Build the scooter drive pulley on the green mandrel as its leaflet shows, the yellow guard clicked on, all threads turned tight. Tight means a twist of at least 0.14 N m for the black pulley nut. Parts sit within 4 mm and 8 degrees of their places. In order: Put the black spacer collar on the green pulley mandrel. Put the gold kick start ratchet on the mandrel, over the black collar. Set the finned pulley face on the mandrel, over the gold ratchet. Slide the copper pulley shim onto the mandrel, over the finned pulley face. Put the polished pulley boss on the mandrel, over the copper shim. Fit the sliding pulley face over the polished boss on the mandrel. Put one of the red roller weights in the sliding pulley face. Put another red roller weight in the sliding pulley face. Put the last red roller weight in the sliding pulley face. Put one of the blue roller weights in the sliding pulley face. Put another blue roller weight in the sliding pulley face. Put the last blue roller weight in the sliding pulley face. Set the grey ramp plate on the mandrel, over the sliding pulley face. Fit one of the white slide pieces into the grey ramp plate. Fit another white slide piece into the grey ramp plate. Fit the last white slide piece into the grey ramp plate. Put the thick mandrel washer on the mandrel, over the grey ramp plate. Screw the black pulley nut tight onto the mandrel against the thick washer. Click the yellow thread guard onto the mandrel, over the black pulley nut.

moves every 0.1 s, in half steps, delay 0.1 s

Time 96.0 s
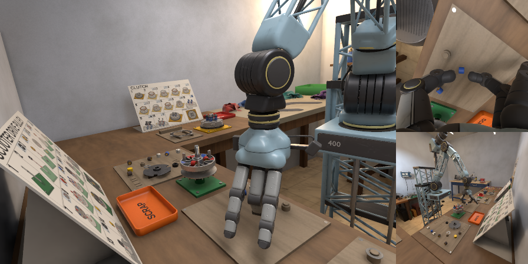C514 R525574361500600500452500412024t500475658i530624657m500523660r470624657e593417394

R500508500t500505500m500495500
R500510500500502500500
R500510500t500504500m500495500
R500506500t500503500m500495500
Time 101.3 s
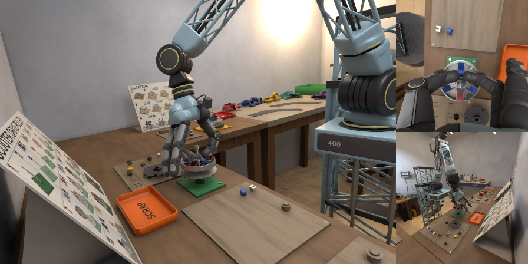C514 R492560400518595474419499441006t500483658i530602674m500512660r470595676e569422414

R500484498t500498500i500497502m500502500
R500466500t500497500i500502499m500504500r500505497
R499442506t500494500i500515490m500507500r500516491
R495420511500496502500t500492500i500518488m500509500r500517491
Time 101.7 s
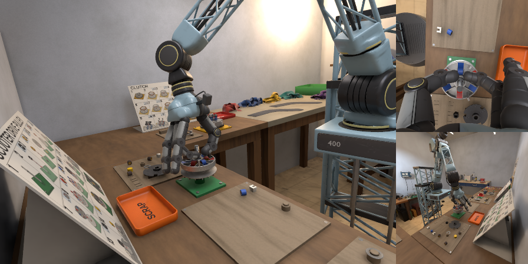C514 R492555400518595474419500441010t500481658i530601675m500514660r470597675e573420415

R478432541503484506500t500494500i500513491r500521487
R459468581507470509500t500497500i500511491r500515489
R442502607507462511500i500509492m500502500r500510492
R440516611508460513500r500506495
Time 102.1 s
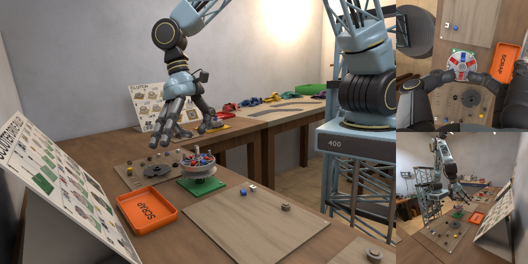C514 R486545412516597480429497430024t500475658i530618662m500522660r470620661e572419420

R442524611506460515500e453524509
R444532609506460515500i500502498e452528499
R444538609504462516500e447532494
R444542607504464518500e443538490
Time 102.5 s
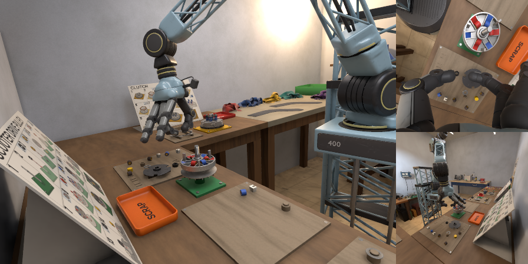C514 R473550435511598487453494412025t500474658i530624657m500523660r470625657e561425421

R445548605502464518500e436544487
R447556603502464516500e430554484
R454564594502468514500e426562482
R459570579502472514500e428568482
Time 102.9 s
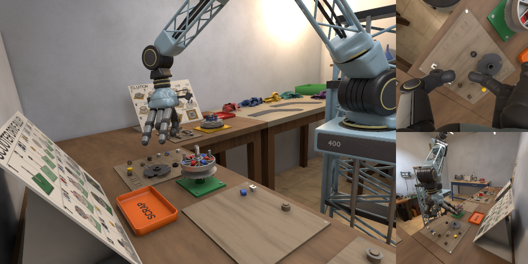C514 R462561457503599489478490403025t500474658i530624657m500523660r470625657e546436418

R472566554501482510500e441560480
R485554530501490506500e460542488
R495534511e481520494
hold
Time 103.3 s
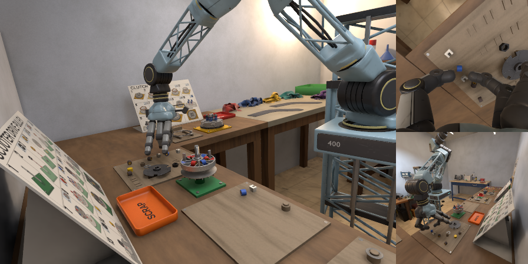C514 R456573467500599488491488401025t500474658i530624657m500523660r470625657e537446417

R500502498
hold
hold
Re497506490
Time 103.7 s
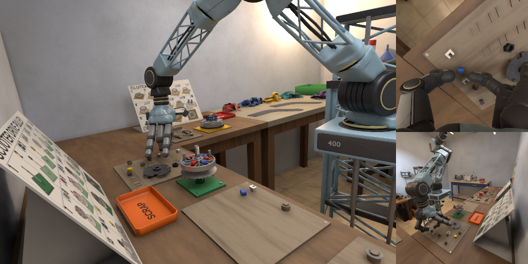C514 R456574467499599489491489401025t500474658i530624657m500523660r470625657e537446416

Re493514477
Re490520467
Re488522465
Re488524465
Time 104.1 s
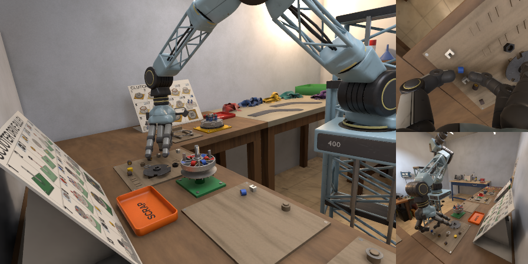C514 R456574467499599489491489401025t500474658i530624657m500523660r470625657e535450411

Re488526465
Re488526465
R500500500e488528465
Re488530465
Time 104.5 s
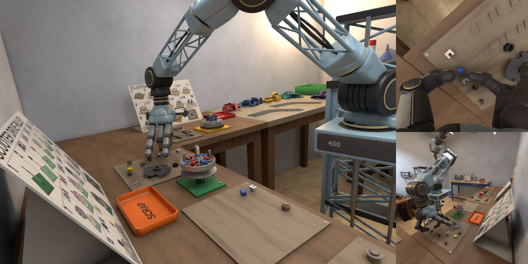C514 R456574467499599489491489401025t500474658i530624657m500523660r470625657e532455403

R500500500e488532465
Re488534465
Re488536465
Re486536467
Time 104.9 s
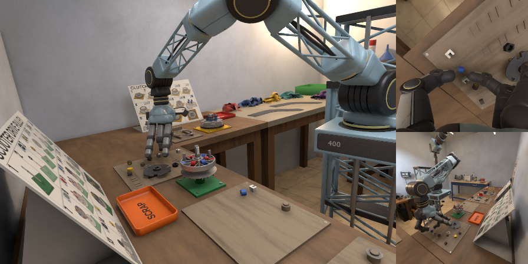C514 R456574467499599489491489401025t500474658i530624657m500523660r470625657e530462396

Re486538467
Re486540469
Re488542469
Re489542471
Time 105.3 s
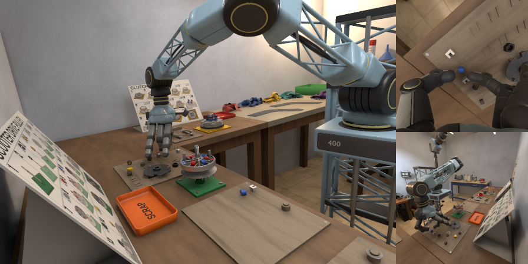C514 R456574467499599489491489401025t500474658i530624657m500523660r470625657e527471390

Re489544473
R500498500e487546475
Re487548475
Re487550475
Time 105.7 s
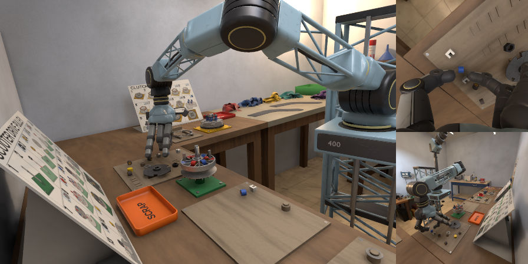C514 R456574467499599489491489401025t500474658i530624657m500523660r470625657e524480384

Re488550479
Re488552481
R500500500500500502500e488552483
Re488554483
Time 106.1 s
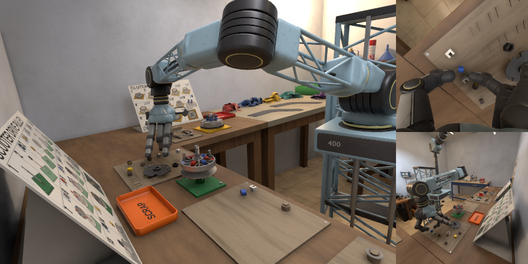C514 R456574467499599489491489401025t500474658i530624657m500523660r470625657e522491380

Re488554487
Re489556489
R500504500t500504500m500496500e491546493
R500506498t500505500m500495500e496522496
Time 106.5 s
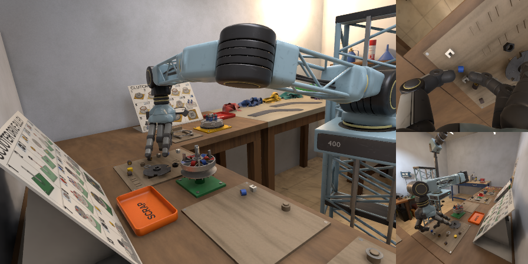C514 R456574467499599489491489401025t500474658i530624657m500523660r470625657e520502377

R500510498t500505500m500495500e498510498
R500510500t500504500m500495500
R500510500t500503500m500495500
Rt500503500m500495500
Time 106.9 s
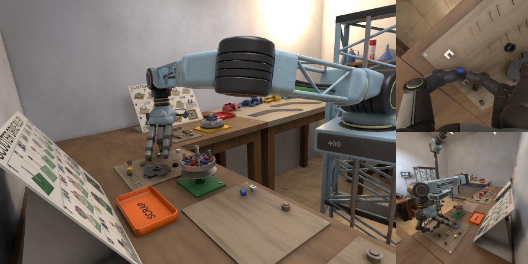C514 R456576467499599489491489401015t500479658i530624657m500517660r470625657e519504377

R500502500t500504500m500495500
Rt500504500m500495500
Rt500504500m500495500
Rt500500499m500499499
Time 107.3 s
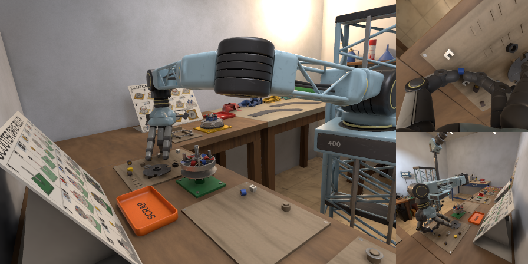C514 R456577467499599489491489401005t500483659i530624657m500512660r470625657e519504377

Rt500502498i500499502m500497498r500499501
Rt500504497i500496504m500493496r500496504
Rt500505497i500493506m500492496r500491507
Rt500501500i500501499m500501501r500501499
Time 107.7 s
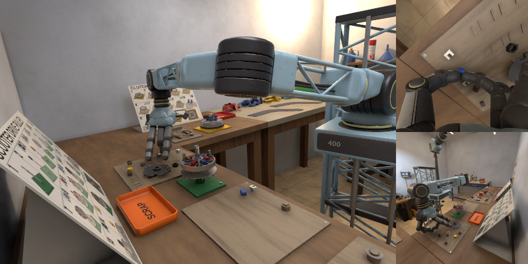C514 R456577467499599489491489401000t500485657i530623659m500507658r470622659e519504377

R502490500t500503501m500500502
R502472500t500504501m500500502
R503448494500508498500e508476497
R508426481500524496500t500501500e515470488
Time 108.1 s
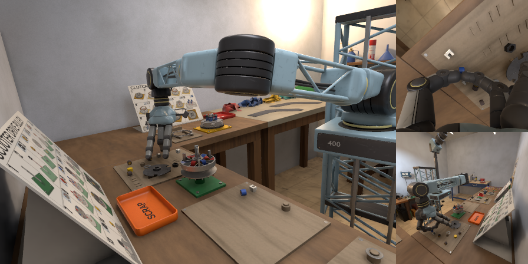C514 R456573467498599489490489401000t500487658i530624657m500508660r470624658e520501377

R514418466498544496500t500502498i500496503m500496498r500497502e522470477
R519422454497562494500i500493506r500495504e528472467
R522438447495572493500i500493506r500493506e532478460
R524450445495574493500t500502499i500493505r500493506e531486458
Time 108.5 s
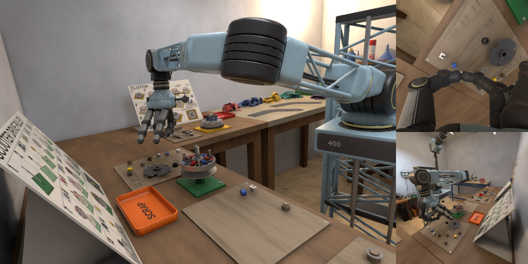C514 R460557459498599488456489411000t500488658i530620661m500507660r470620660e526495370

R526460445493574493500i500493505r500493506e525510457
R526466445491574493500i500494504r500496503e525514457
R524474445491576495500r500499500e529510456
R524476445492576497500t500501499m500497499r500502498e533502456
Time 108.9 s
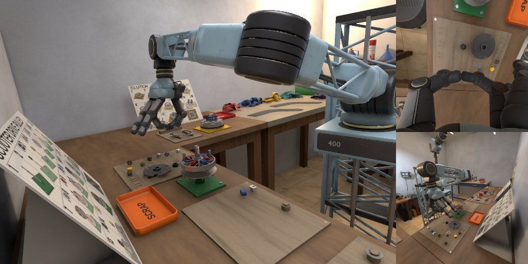C514 R465548447495599485415488448000t500488658i530612667m500507660r470613667e532496361

R526480443490574497500i500499501m500498499e537504454
R526482445490574497500e541504451
R526484445490574499500e545508449
R524486443490574499500e550512444
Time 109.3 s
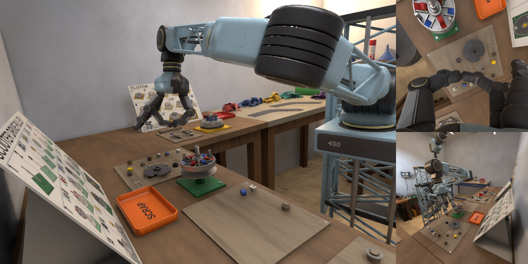C514 R470544436488598484401488501000t500487658i530611668m500507660r470611668e541498350

R526488443492576501500e554518444
R526492445492576503500e560522441
R526494443493574505500e564528440
R524496445493572505500t500501499e564536442
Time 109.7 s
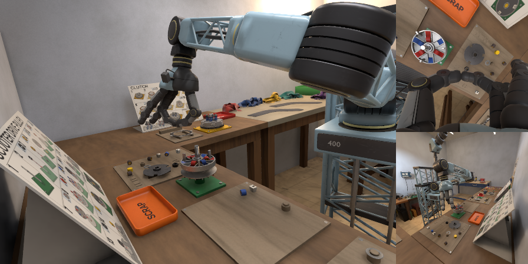C514 R475542424478597487417489554000t500487658i530611668m500507660r470611668e554502337

R524498445493570505500e566548442
R524500445494570505500e568556444
R522506449496566504500e567556450
R519514456496556504500e558556459
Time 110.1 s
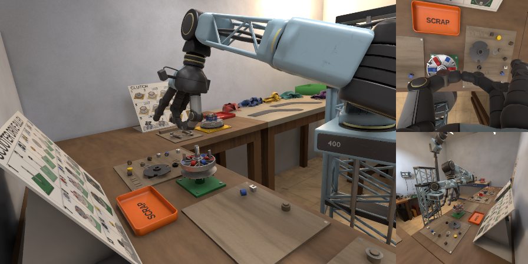C514 R480542412471596497455489589000t500487658i530611668m500507660r470611668e568513326

R516518462497548506500e552558466
R512524466498542504500e536578476
R507540477500526502500
R501558492500510500500
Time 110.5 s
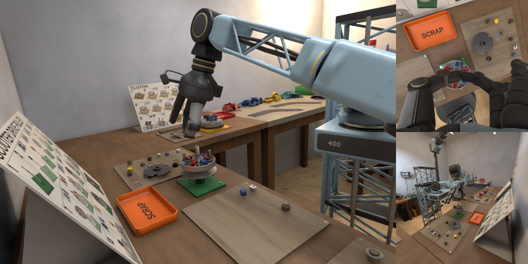C514 R484546405468594506488490599000t500487658i530611668m500507660r470611668e577528320

R500562500e489590507
R500550500e485590510
R498538500e493556507
Re502508500
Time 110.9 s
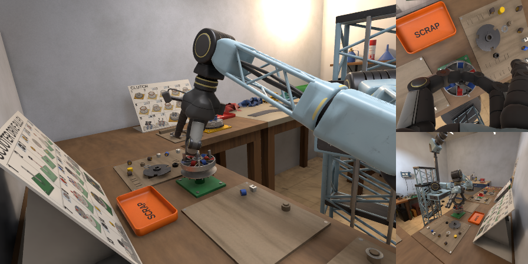C514 R483558404468594507490489599000t500487658i530611668m500507660r470611668e576542321

R500504502
hold
hold
R500482500t500500499m500499499r500503498
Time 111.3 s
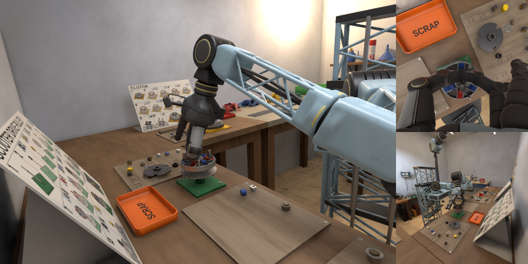C514 R484559404468595506490490599000t500487658i530611668m500507660r470611668e576542321

R500462500t500496500i500505496m500505500r500508494e490478503
R500436502t500490500i500511492m500513500e486460504
R495424511500502498500t500488501i500513490m500516501r500505496e475448509
R481442546499506492500t500490500r500505495e439446529
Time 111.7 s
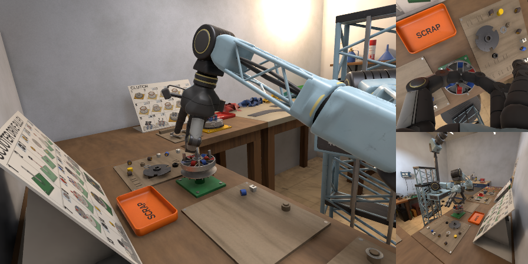C514 R484549405468594507490490599010t500482658i530618662m500515660r470618663e573534322

R462476587501508488500t500495500m500506500r500506495
R450506608500510484500r500506494e395472564
R452520610500512484500i500501499e395484572
R452530608502512484500e402498576
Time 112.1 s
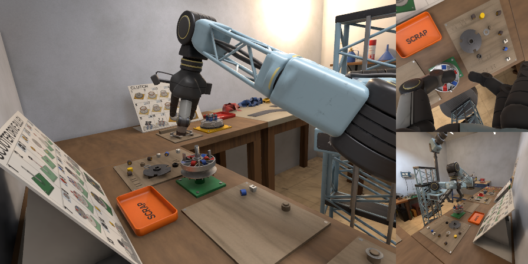C514 R476545422477597508495490599025t500475658i530624658m500523660r470623658e552527335

R454536608500510486500r500501499e410502577
R455542604500510486500e416504580
R455548604500512486500e424500579
R457554599501512488500e440462571
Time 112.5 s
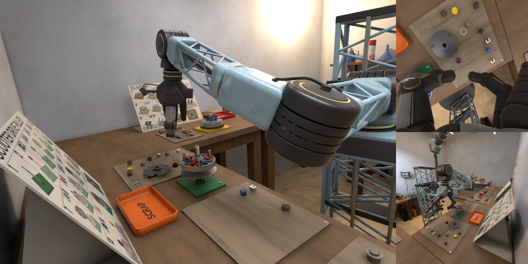C514 R466553445490599510502490600025t500474658i530625657m500523660r470625656e534526352

R458560595501510488500e451442566
R465568578501508490500
R471570564501506494500
R482562538502504498500e476530533
